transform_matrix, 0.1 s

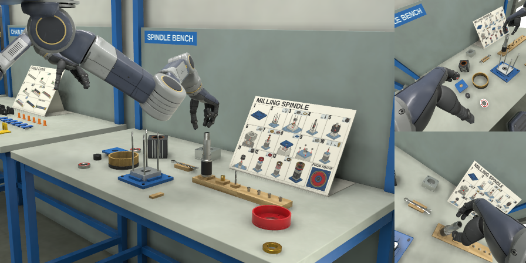R 642 -159 1058, 2 7 -100, 100 -5 2, 36, tips 15 21 124, 24 71 125, 6 72 125, -10 40 66, -21 39 60. L 462 350 1154, -8 -33 -94, -97 25 0, 96, tips 15 12 123, 21 -106 124, 4 -106 125, -13 -107 122, -28 -104 102. Base. Camera -476 -1217 1382, 70 68 -22, 70 -72 1
right matrix: 0.046 0.999 0.019 0.642 0.997 -0.047 0.069 -0.159 0.070 0.015 -0.997 1.058; gripper: 0.036; thumb: 0.015 0.021 0.124; index: 0.024 0.071 0.125; middle: 0.006 0.072 0.125; ring: -0.010 0.040 0.066; little: -0.021 0.039 0.060
left matrix: -0.240 -0.967 -0.081 0.462 -0.910 0.253 -0.327 0.350 0.337 -0.004 -0.941 1.154; gripper: 0.096; thumb: 0.015 0.012 0.123; index: 0.021 -0.106 0.124; middle: 0.004 -0.106 0.125; ring: -0.013 -0.107 0.122; little: -0.028 -0.104 0.102
base: 0.000 0.000 0.000

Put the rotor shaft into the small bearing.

right matrix: 0.011 1.000 0.005 0.654 1.000 -0.011 0.007 -0.171 0.007 0.005 -1.000 1.058; gripper: 0.033; thumb: 0.015 0.022 0.124; index: 0.025 0.071 0.125; middle: 0.006 0.071 0.125; little: -0.021 0.039 0.059
left matrix: -0.240 -0.967 -0.082 0.462 -0.911 0.253 -0.327 0.350 0.337 -0.004 -0.942 1.154
